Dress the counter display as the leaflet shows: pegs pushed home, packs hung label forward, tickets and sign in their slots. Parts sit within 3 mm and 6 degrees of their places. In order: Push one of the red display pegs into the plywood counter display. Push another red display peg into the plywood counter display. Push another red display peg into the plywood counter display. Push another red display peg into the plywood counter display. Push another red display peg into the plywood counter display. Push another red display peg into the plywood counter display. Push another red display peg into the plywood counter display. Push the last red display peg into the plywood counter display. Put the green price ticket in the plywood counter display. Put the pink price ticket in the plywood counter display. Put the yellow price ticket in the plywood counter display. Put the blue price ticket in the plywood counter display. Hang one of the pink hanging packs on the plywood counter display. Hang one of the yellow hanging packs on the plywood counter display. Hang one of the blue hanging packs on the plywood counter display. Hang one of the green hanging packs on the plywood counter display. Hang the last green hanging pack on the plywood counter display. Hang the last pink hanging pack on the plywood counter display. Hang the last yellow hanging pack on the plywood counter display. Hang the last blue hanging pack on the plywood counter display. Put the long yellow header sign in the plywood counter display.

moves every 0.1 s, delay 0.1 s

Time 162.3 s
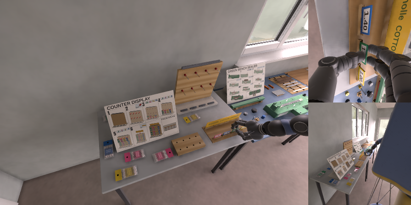C545 R640697379484585550474447581001t500501670i515526680m485525681e697561257

Ri500494499m500494499
Ri500494499m500494499
R499497499i500494499m500493498
R499490500i500494499
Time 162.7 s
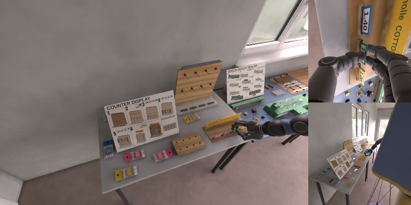C545 R640697379484585550474447581000t500501670i515521680m485521680e697561256

R498480500
R496467503
R494459508t500502500
R485458519500500499500t500503500
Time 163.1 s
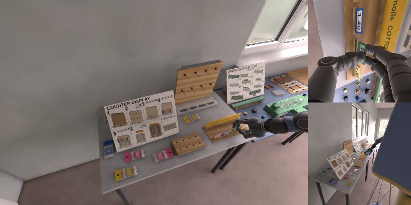C545 R639687381484585550475447581000t500500670i515519680m485519680e697561252

R475463530
R463475538
R455486540
R447495536500500499500
